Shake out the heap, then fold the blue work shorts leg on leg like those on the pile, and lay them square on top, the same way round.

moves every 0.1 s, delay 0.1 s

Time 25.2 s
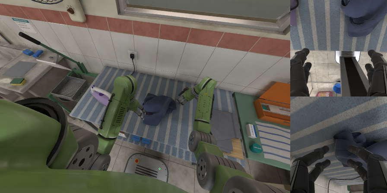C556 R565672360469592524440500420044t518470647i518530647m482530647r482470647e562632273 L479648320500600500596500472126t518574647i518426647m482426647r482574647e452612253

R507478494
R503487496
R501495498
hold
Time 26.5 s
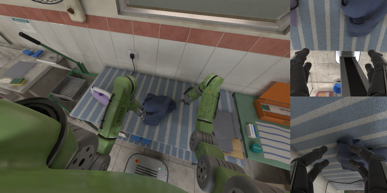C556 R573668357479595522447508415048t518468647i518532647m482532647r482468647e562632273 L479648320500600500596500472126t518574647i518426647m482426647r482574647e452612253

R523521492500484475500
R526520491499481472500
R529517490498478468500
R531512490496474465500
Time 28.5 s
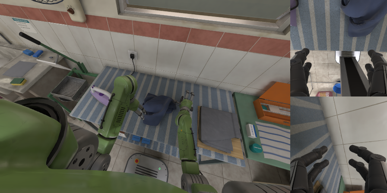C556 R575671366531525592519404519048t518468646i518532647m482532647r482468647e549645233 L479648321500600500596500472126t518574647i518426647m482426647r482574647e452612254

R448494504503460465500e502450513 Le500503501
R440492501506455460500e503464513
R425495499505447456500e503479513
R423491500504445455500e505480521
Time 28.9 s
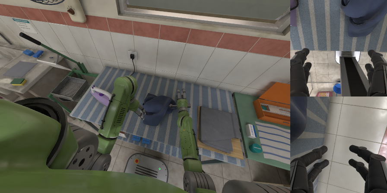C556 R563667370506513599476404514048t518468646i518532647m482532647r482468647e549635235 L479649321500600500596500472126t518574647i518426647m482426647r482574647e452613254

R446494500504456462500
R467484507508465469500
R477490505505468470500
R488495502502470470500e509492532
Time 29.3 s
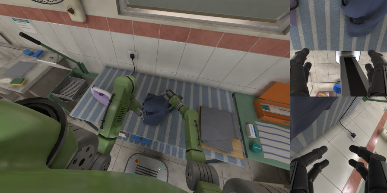C556 R537663371453520586429433477048t518468646i518532647m482532647r482468647e551630245 L479648321500600500596500472126t518574647i518426647m482426647r482574647e452613254

R499501498500472470500e510491530
R508505495498475470500
R516506493496478471500e509488527
R523507492494481473500e509490524
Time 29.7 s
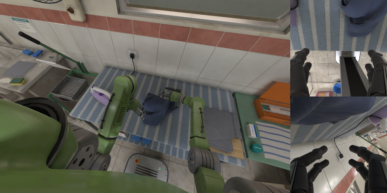C556 R534664370436544564423466446048t518468646i518532647m482532647r482468647e555625256 L479648320500600500596500471126t518574647i518426647m482426647r482574647e452612254

R528507491493483475500e509490523
R532505491493485476500e508488521
R534502491493488478500e507489518 Le500499501
R534500491493490480500e507489516
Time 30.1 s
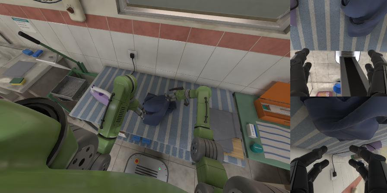C556 R545668366444570543430487430048t518468646i518532647m482532647r482468647e559621265 L479647320500600500596500472126t518574647i518426647m482426647r482574647e452612254

R531498491493492482500e506490514
R528497492494493485500e505491512
R525496493494494487500e504494511
R521496494495496490500
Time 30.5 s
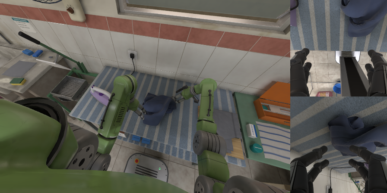C556 R559668362459586530437497422048t518468646i518532647m482532647r482468647e561617270 L479648320500600500596500472126t518574647i518426647m482426647r482574647e452612254

R516497495497497492500
R510497496498498495500
hold
R501499499
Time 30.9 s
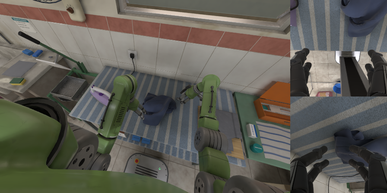C556 R566667360468592523441500419048t518468646i518532647m482532647r482468647e562615272 L479647320500600500596500472126t518574647i518426647m482426647r482574647e452612253

hold
hold
hold
R497504500t500501500i500499500
R495511502t500508498i500488497m500488497r500512497
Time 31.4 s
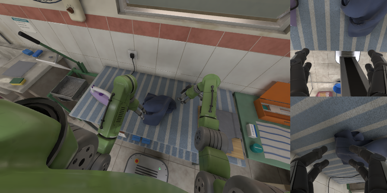C556 R567667360469592523441500419048t518468646i518532647m482532647r482468647e562615272 L479647320500600500596500472126t518574647i518426647m482426647r482574647e452612254

R492520504t500502500i500498500m500498500r500502500
R491525506t500506499i500492498m500492498r500508498
R490528506t500516496i500479494m500479494r500521494
R490528506t500502500i500496500m500497500r500503500
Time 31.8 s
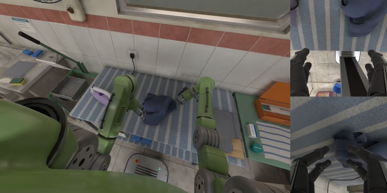C556 R564676362468592523441500419036t518473646i518525645m482525645r482475645e562617274 L479647320500600500596500472126t518574647i518426647m482426647r482574647e452612254

R490529505t500496501i500506502m500506502r500494502
R490528506t500490503
R490527506
R490527506
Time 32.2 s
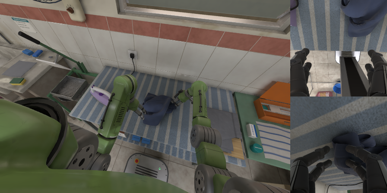C556 R560688365468592523441500419036t518473646i518525646m482525646r482474646e560620276 L479647320500600500596500472126t518574647i518426647m482426647r482574647e452612253

R492522505
R494516503
R496509501
Ri500502501m500501501
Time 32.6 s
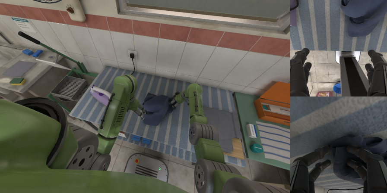C556 R557696368468592523441500419037t518472647i518526646m482527646r482473646e560621280 L479647320500600500596500472126t518574647i518426647m482426647r482574647e452612253

R498503498500501500500
Ri500504502m500502501
hold
Rt500503500i500501502m500497500r500502500
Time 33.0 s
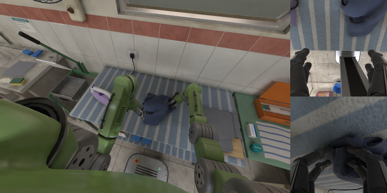C556 R557696368469592523441500420037t518472647i518525645m482527647r482473646e560621280 L479647321500600500596500472126t518574647i518426647m482426647r482574647e452612254

Rt500505500i500497501m500495500r500504500
Rt500505500m500495500
Rt500505500i500497501m500495500r500504500
Rt500505500i500497501m500495500r500504500
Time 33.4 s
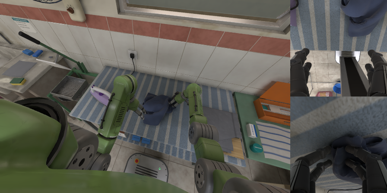C556 R557696368469592523441499420030t518477647i518523646m482523647r482476646e560621280 L479647321500600500596500472126t518574647i518426647m482426647r482574647e452612254

Rt500505500i500497501m500495500r500504500
Rt500505500i500497501m500495500r500504500
Rt500505500i500496501m500494500r500504501
Rt500505500m500494500r500504501
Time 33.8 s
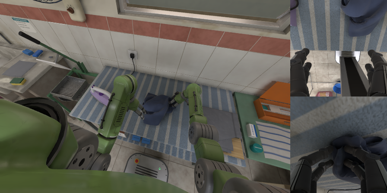C556 R557696368469592523441500420022t518482647i518520646m482519647r482480646e560621280 L479647321500600500596500472126t518574647i518426647m482426647r482574647e452612254

Rt500506499i500496500m500494499r500505500
Rt500506500i500496501m500494500r500506500
Rt500505500i500496501m500494500r500506500
Rt500505500i500496501m500494500r500506500
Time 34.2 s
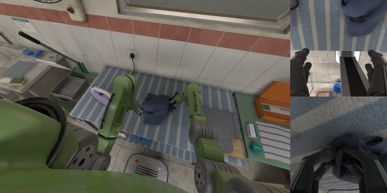C556 R557696368469592523441500420011t518488647i518516646m482514647r482485647e560621280 L479647321500600500596500472126t518574647i518426647m482426647r482574647e452612254

Rt500506499i500495500m500493499r500506499
Rt500506499i500494500m500493499r500507499
Rt500506499i500499499m500493499r500507499
Rt500505500m500492499
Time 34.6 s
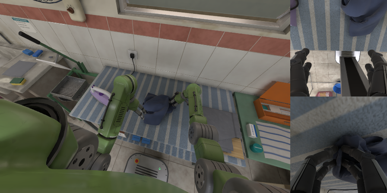C556 R557696368469592523440500420004t518492647i518513647m482510648r482489647e560621280 L479647321500600500596500472126t518574647i518426647m482426647r482574647e452612254

Rt500501500i500501500m500497499r500508499
Rt500502499i500498500m500493497r500505498
Rt500513493i500481492m500477488r500522489
Rt500524486i500467482m500461476r500535477
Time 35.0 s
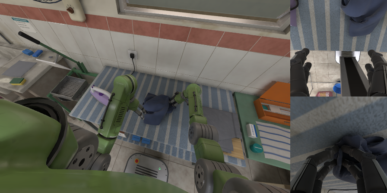C556 R556696368469592523441500420003t518494647i518513646m482511649r482491648e560621280 L479647320500600500596500472126t518574647i518426647m482426647r482574647e452612254

Rt500531479i500459472m500453465r500544466
Rr500543467
hold
Rt500529480
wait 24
R500492498499503501500
R499482497499507503500
R498468498499511505500
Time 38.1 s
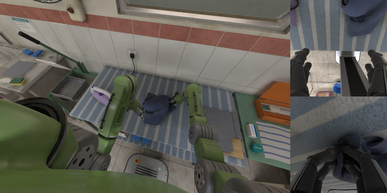C556 R556696367469592523440499420000t518496646i518510645m482509648r482492647e560621279 L479647320500600500596500472126t518574647i518426647m482426647r482574647e452612254

R497458497499513506500
R497452498498515507500
R497453497498515507500
R496452498498515507500m500455466
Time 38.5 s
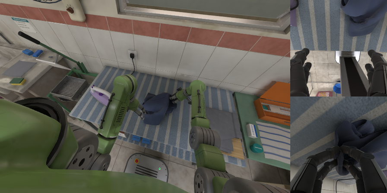C556 R555681367466590527427493432000t518496646i518510645m482509648r482492647e559619274 L479647320500600500596500472126t518574647i518426647m482426647r482574647e452612253

R496452497498515508500
R496452498498515508500
R496452497498515508500
R495452497498515508500
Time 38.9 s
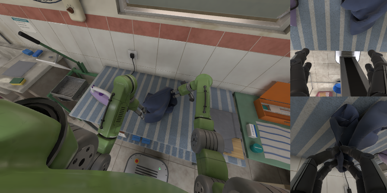C556 R554662366464587533415484449000t518496646i518510645m482509648r482492647e558615271 L479647320500600500596500472126t518574647i518426647m482426647r482574647e452612254

R496453496498515508500
R496454497498515509500
R496457497498515511500
R495460496498515512500
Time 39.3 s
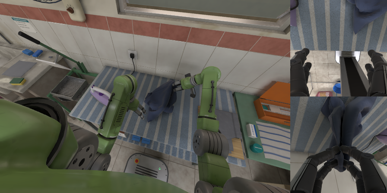C556 R552643365462584539409473469000t518496646i518510645m482509648r482492647e558609268 L479647320500600500596500472126t518574647i518426647m482426647r482574647e452612254

R495460496498516512500
R495459496498516512500
R494459496498515512500e501494498 Le500499501
R494460495498515512500e501496499
